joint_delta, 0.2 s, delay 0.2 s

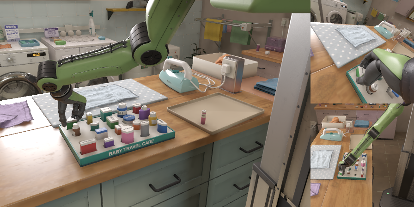R joints 7 35 64 -86 127, 357 -558 52, 15 -11 -98, -68 -73 -2, 31, tips 16 23 125, 24 70 125, 7 69 126, -10 43 56. Torso joints 928. Base. Camera 305 308 467, -25 -89 -39, -96 27 2

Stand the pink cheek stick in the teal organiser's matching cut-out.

R447529598449519506t499500500i500502501m500501500r500498508 B500500500
